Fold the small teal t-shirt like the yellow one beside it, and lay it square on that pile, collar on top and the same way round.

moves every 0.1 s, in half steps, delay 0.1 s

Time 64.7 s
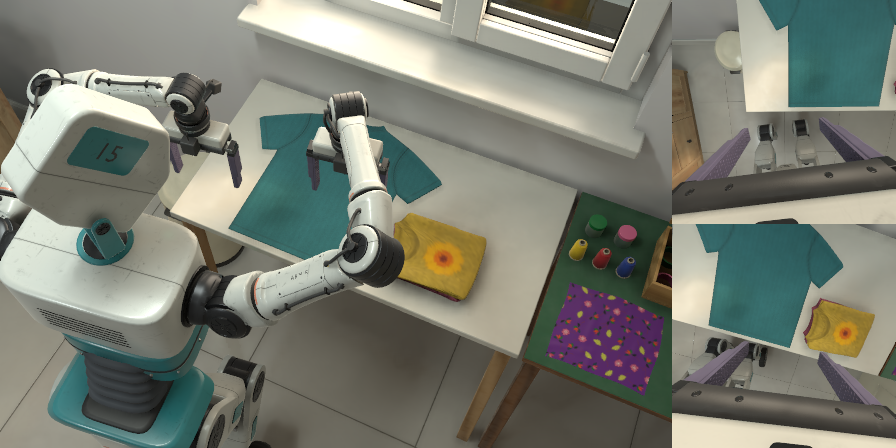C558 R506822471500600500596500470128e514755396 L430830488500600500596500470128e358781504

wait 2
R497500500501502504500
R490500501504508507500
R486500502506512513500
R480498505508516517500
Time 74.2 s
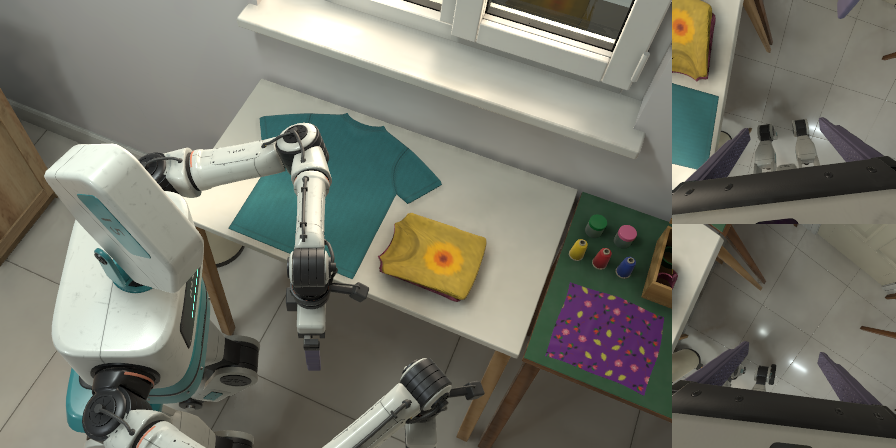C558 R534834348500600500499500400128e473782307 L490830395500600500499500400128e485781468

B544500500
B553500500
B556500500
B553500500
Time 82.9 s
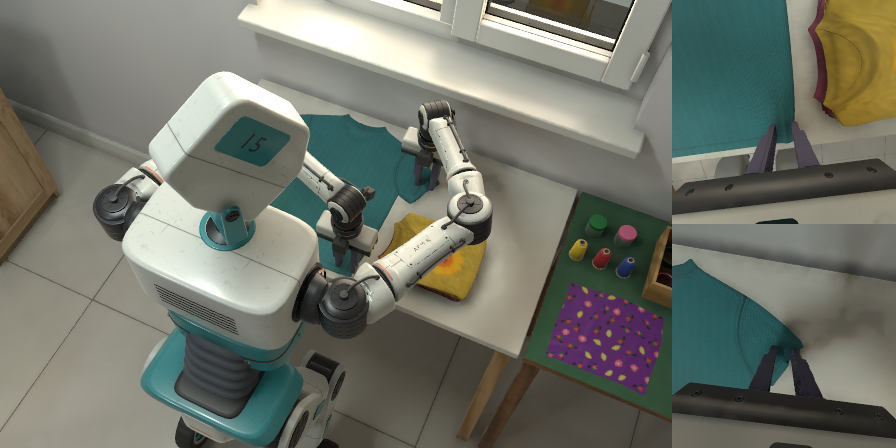C558 R555883518501600500591499458027e565804444 L505883460500600500591500458027e447801505

R494504503499500501495 L493504504500500500495
R494504503 L493504504
R494504503501500501494 L493504504499500501495
R493504501 L493504504
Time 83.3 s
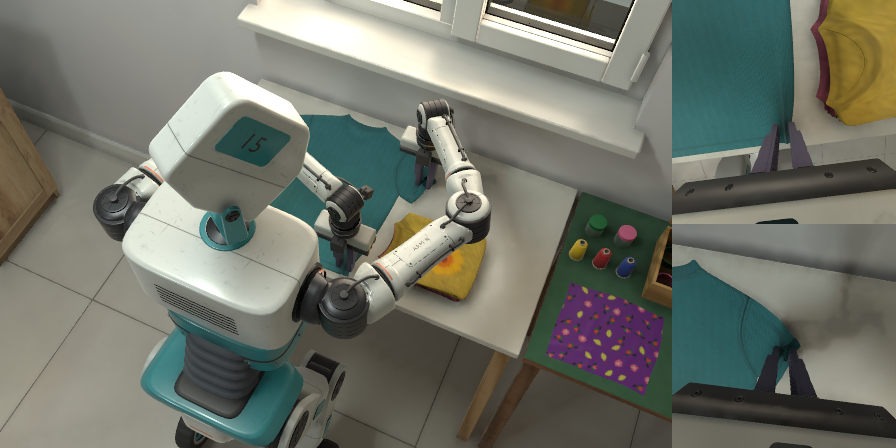C558 R554883519501600500591499458017e564804445 L504883461500600500591500458017e446800506

R493506501500500500497 L494504503500500500496
R494504503 L493504504
R494504503499500501495 L493504504500500500495
R493506504 L493504504
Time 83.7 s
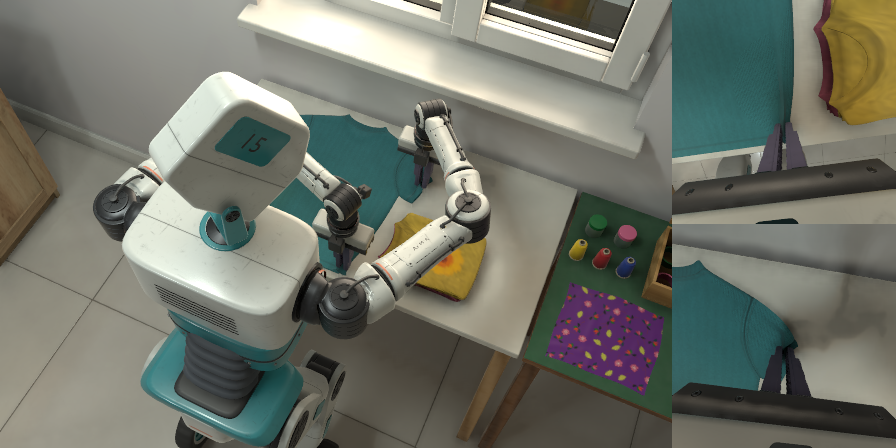C558 R553883519501600500591499458008e564805445 L503883461501600500591500457007e445800507

R491506502 L493504504
R493504501 L493504504
R494504503
R496506501 L497504503
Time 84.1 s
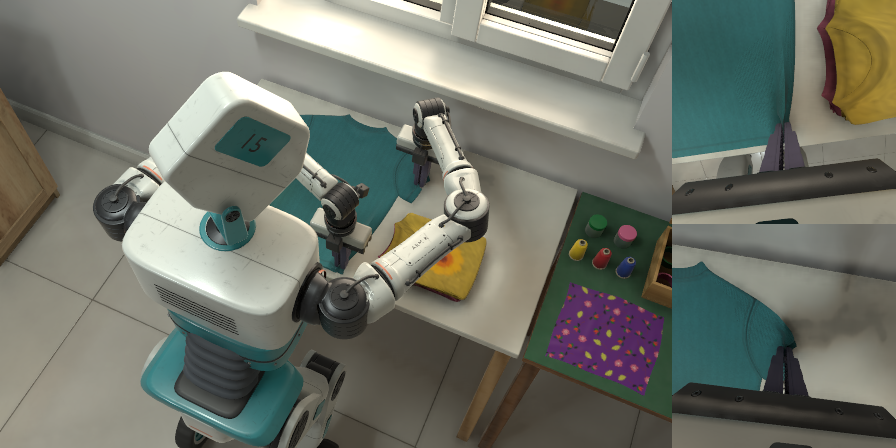C558 R552883520500600500591500458003e563805446 L502883462501600500591499457004e444800508

hold
hold
hold
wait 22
R497492500500500497500 L497498500499500499500
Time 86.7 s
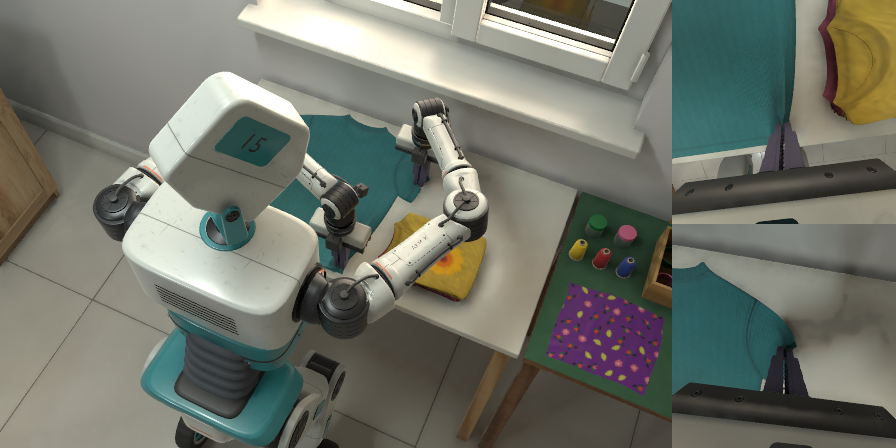C558 R551883520500600500591500458003e563805446 L502883462501600500591499457004e444800508

R496478501502500496500 L496492501497500494500
R494468503502500493500e500474497 L497490503495500491500
R494466503503500492500 L499488501495500491500
R488466505503500492500 L497490500495500488500
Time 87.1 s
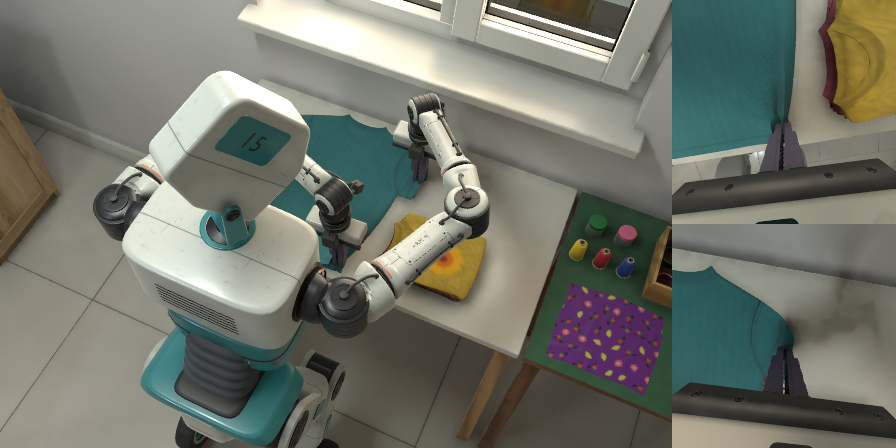C558 R550878520504600502591497458003e563802446 L501881462505600498590494458004e441800510

R484464506503500492500 L497490500494500487500
R477460510503498489500 L496488504494500487500
R474460513503498489500 L493488504494500487500
R468464515503500489500 L491488505494500487500
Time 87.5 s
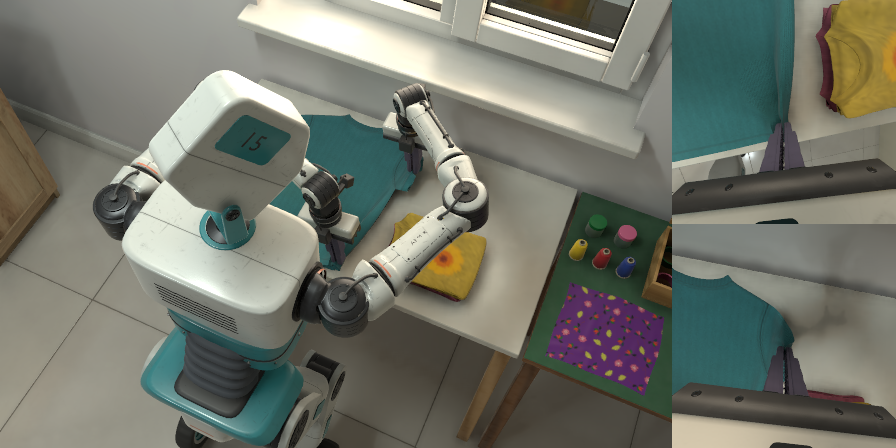C558 R546870522512599504590491458003e562797447 L500879463514599493589484458004e435800515

R462464518503500489500 L490488504492500485500
R456468520503498489500 L488488505492500485500
R452470524505498488500e463474531 L487490506492500485500
R448478525504498486500 L487492506492500485500
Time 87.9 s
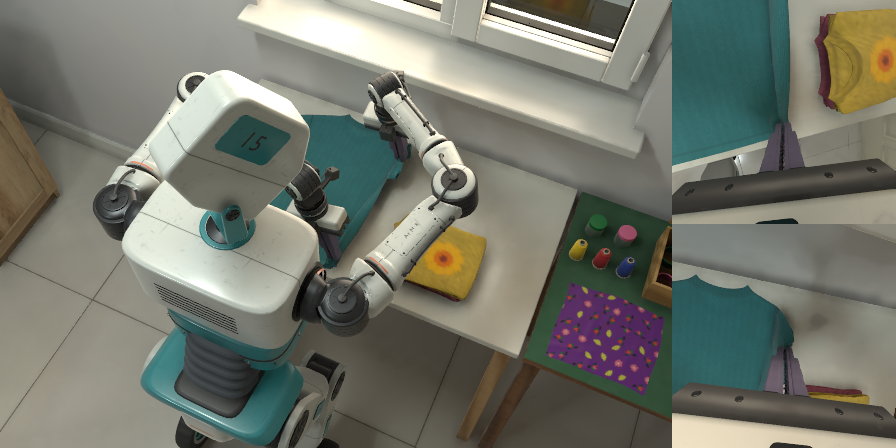C558 R538862526520598508590485458003e557792452 L498876464525596488587472459004e426801519

R443482527504498486500 L486492505491500484500
R442490528505498488500 L485494508491500484500
R442494528505498488500 L485496508492500483500
R442502528505498488500 L484500506494500484500
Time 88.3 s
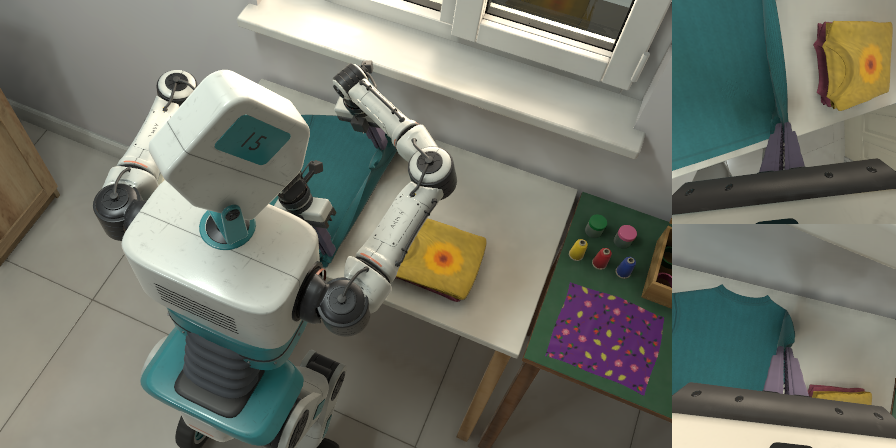C558 R525859532530595511588477459003e546789460 L495874465537591483583460461004e414803524

R443508527506496486500 L484500506492500485500
R446516524505496488500e440502529 L485502508491500484500e440516505
R449520524505496488500 L487504506491500484500
R453524523505496488500 L488506505492500485500
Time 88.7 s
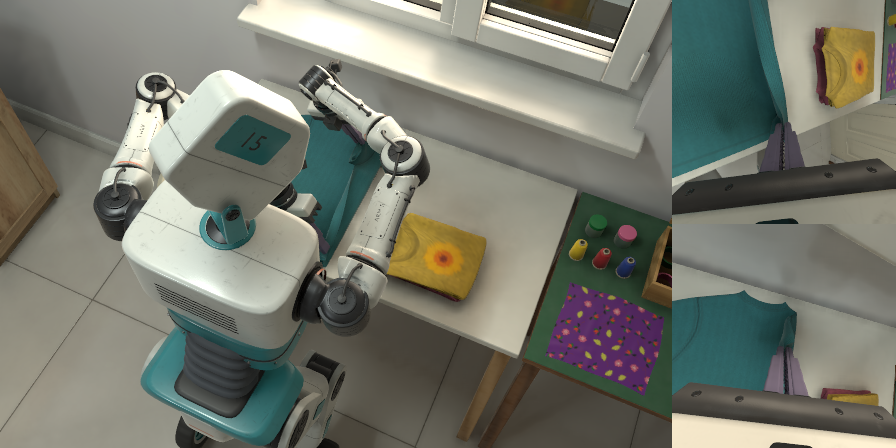C558 R513861537539591515586470460003e533790467 L492875467547585478577448464004e401807526

R461530519505496488500 L490508504494500484500
R467532517505498490500 L491510505494500484500
R471534515505498490500 L493510504494500487500
R478536512503496489500 L494510503494500487500
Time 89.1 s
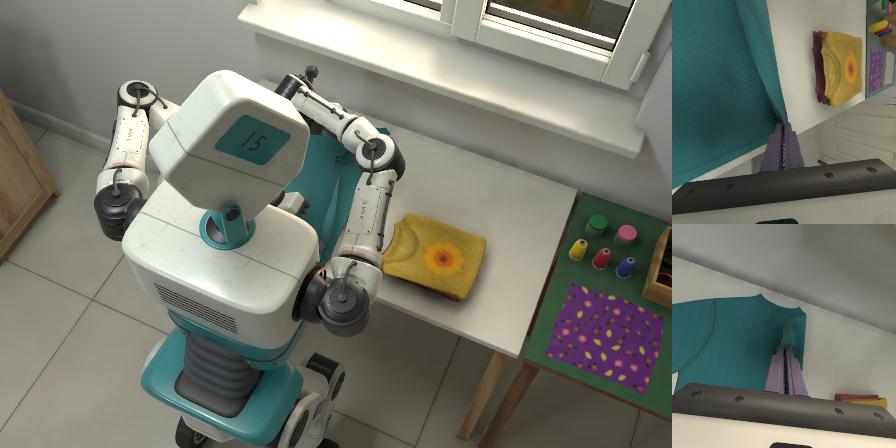C558 R505867541546587518584464460003e522794471 L489876468557578474571437467004e389813525

R483536508503496489500 L496510501494500487500
R487534506503496492500 L496510501495500488500
R490532504502496493500 L497508503496500490500
R497528503502498493500 L499508501495500491500
